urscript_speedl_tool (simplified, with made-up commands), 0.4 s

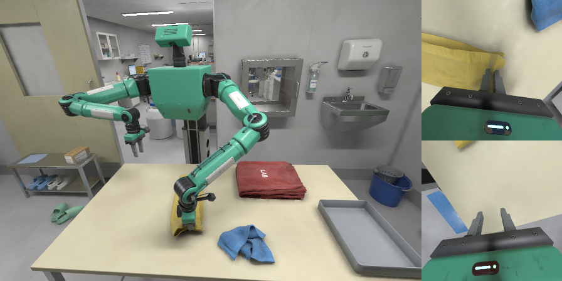R -407 478 913, 1 100 0, -25 0 -97, 41. L -104 641 567, -1 99 14, 6 14 -99, 8. Base. Camera 679, -2 42 91, 100 4 0

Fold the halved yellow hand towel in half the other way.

right: speedl(in_tool([0.000, 0.000, 0.000, 0.00, 0.00, 0.00]), a=5)
right: rq_move(161)
left: speedl(in_tool([-0.003, -0.042, -0.039, -0.27, 0.00, 0.00]), a=5)
left: rq_move(242)
set_base([0.000, 0.000, 0.000])
